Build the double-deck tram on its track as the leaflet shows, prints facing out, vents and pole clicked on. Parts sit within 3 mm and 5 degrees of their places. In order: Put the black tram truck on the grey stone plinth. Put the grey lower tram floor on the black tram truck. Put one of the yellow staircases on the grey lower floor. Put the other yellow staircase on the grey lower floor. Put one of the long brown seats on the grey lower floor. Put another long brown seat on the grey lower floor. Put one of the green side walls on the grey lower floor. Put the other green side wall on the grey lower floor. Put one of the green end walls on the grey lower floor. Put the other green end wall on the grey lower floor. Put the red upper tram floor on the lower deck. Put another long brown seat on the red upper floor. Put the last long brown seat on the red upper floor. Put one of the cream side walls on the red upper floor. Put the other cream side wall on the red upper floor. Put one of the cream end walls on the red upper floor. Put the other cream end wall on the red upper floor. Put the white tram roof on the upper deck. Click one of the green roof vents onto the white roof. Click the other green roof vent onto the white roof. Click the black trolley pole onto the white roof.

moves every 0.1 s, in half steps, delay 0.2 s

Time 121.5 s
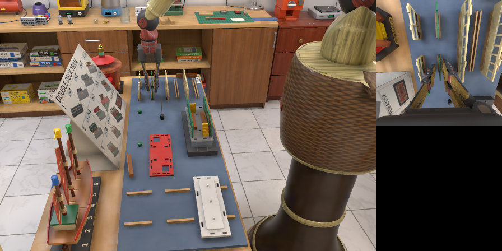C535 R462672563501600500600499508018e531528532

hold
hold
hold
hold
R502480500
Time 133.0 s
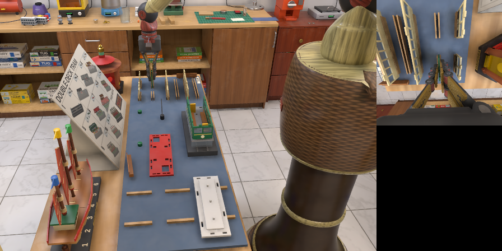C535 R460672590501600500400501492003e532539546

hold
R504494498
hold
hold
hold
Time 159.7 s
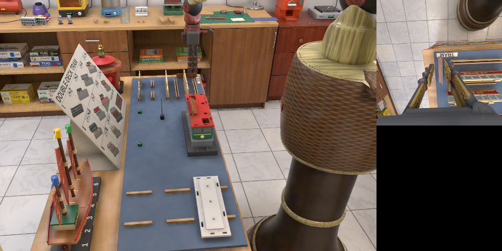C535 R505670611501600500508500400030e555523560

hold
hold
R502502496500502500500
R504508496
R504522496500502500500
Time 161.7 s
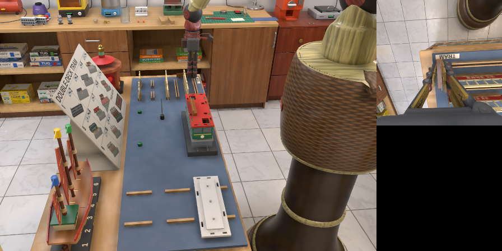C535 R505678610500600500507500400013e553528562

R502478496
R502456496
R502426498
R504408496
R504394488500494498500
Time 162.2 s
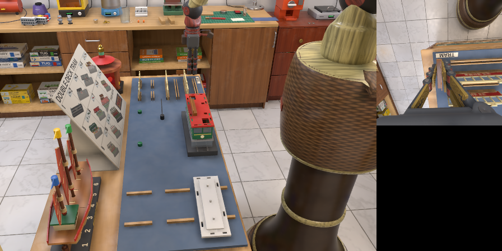C535 R505672610500600500507500400013e554524561

R505394470500488498500
R506398438498474498500
R506410406498462498500
R509440382498452498500
R511470365498444498500
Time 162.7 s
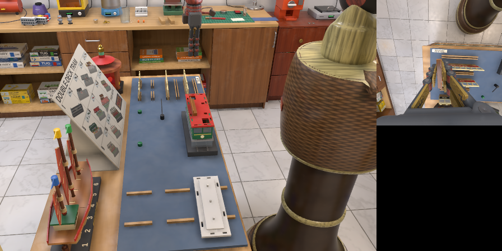C535 R506648604500600500517500401013e560504552

R510492359498442500500
R510498361498442500500
R512500361498442500500
R512498361498442500500
R514498359496442500500
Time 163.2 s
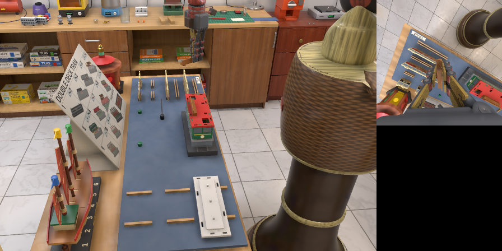C535 R507640570500600501561500420013e563490532

R512498357496440500500
R512500357498440500500
R512500359498442498500
R513498363498444500500
R513500371496446500500
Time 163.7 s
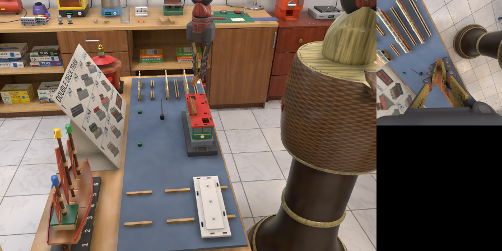C535 R510641534500600501593500463013e564483513

R512506395496456500500
R509514424496468500500
R504520458496480500500
R503524484
R502516498
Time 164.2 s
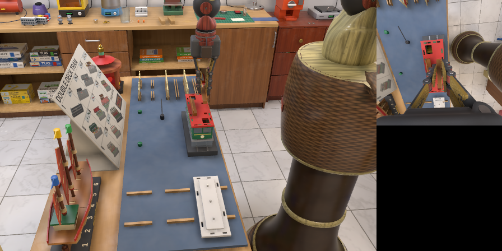C535 R512643502501600500600499506013e564482498

R504508500
hold
R504498500
hold
hold
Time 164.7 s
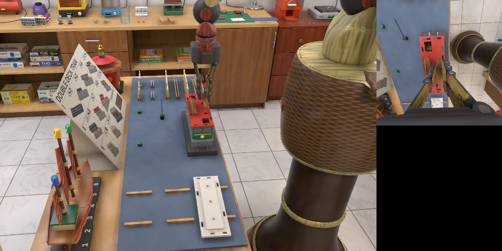C535 R512646501501600499600499508013e561484497

hold
hold
hold
R502498506
hold
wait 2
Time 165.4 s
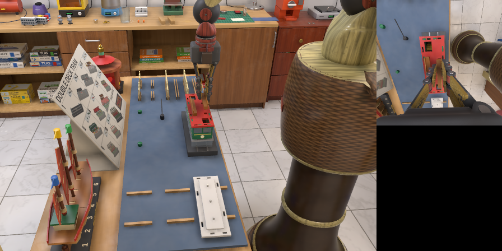C535 R512646501501600499600499508013e561484498

hold
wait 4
R504504502502498500500
R504512500
R504516500
R502516500
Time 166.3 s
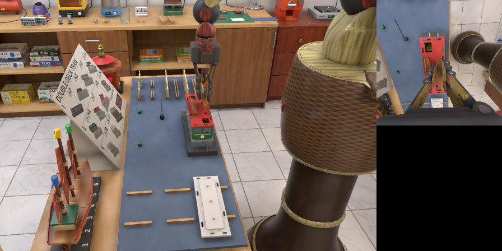C535 R512647502501600499600499508013e560485498

R502516502
R502512502500500502500
R502508502
R504506502
hold
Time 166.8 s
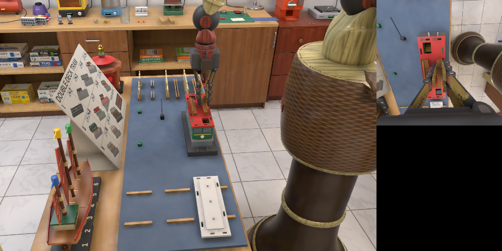C535 R512652502501600500600499509013e557488498

hold
R502498502
hold
hold
hold
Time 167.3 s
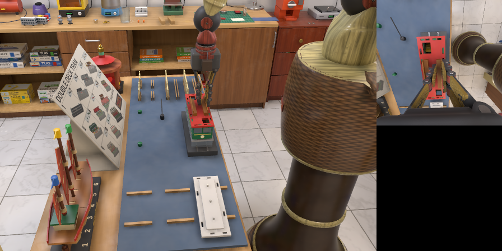C535 R512652502500600500600500509013e557488498

hold
R502496502
hold
hold
R502496502500500500511
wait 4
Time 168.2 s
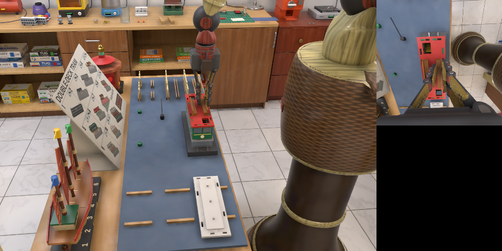C535 R512652502500600500600500509014e557488498

hold
R504494500
R504484500
R504472502
R502466502
R504468504500500500494
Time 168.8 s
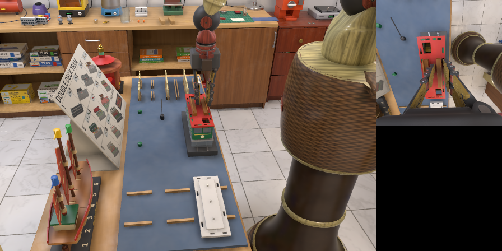C535 R512651502500600500600500509024e558487497

R500478512
R497492526
R490498552
R485498581
R484496607
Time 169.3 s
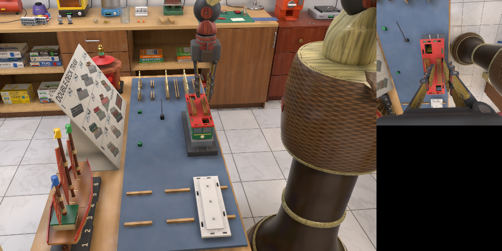C535 R512645504500600500600500509024e561484498

R483498623
R479498631
R477498631502502500500
R477498631
R479504629
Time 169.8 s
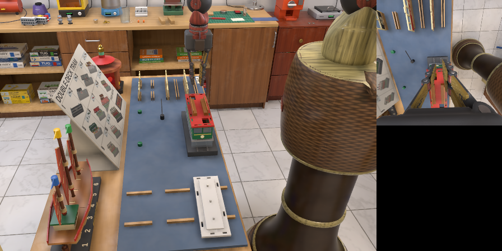C535 R507646531500600499600500509018e559487514

R479522629
R481542625
R482558613
R486564593
R490550560
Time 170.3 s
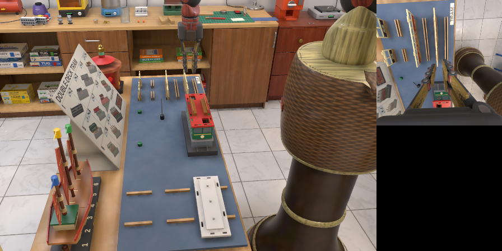C535 R501651566501600499600499508018e555498533

R495528530
R498508510
R502498500
hold
hold
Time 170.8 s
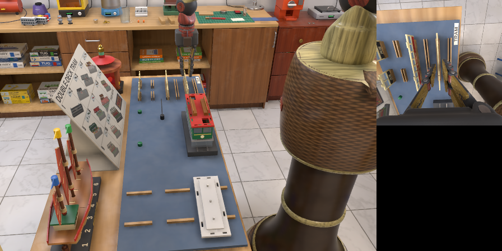C535 R498662581501600499600499508018e551509543

R500498498
hold
R500496494
R500496492
hold
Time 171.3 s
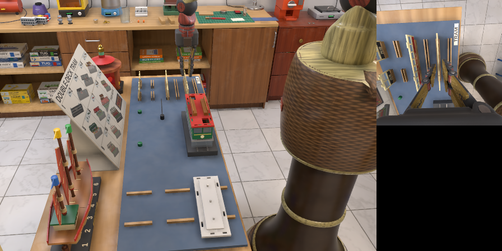C535 R498662581500600500600500508018e551509543

hold
hold
R500502496
R498506494
R500508494
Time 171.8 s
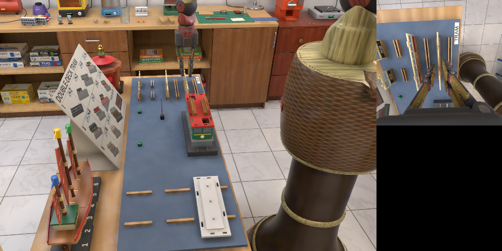C535 R498662580500600500600500508018e551509543

R500508496
R502522496
R502538498
R504536498
R502520498502500500482
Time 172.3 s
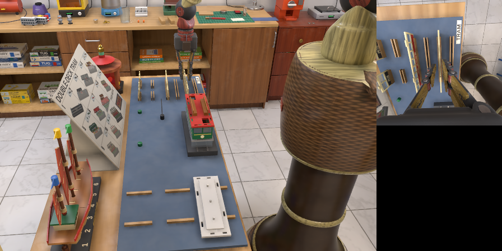C535 R497667579501600500600499508018e549512543

R502506498
hold
R502498498
hold
hold
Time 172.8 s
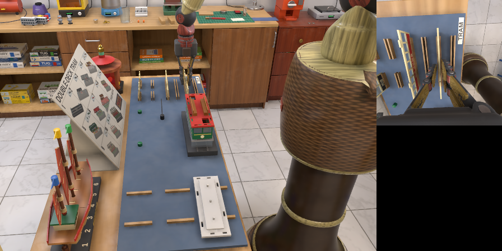C535 R498672579501600501600499508010e547517544

hold
hold
R502480498
R502458498
R502426500
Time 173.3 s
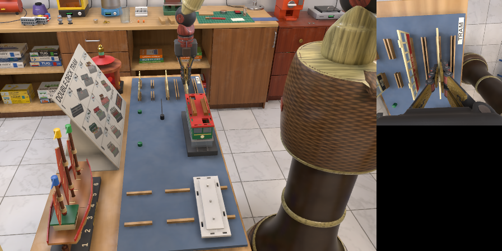C535 R498672579501600501600499508003e547517544

R502406498
R505394486
R509394470
R512398441
R518408411
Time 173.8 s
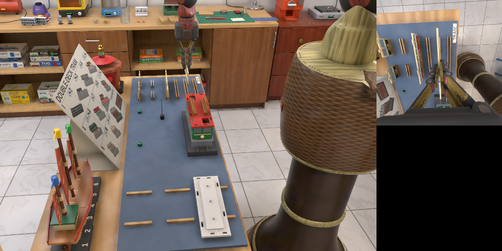C535 R498651578500600501600500508003e553503540

R525438385
R529468369
R533490363
R531496365
R533498365
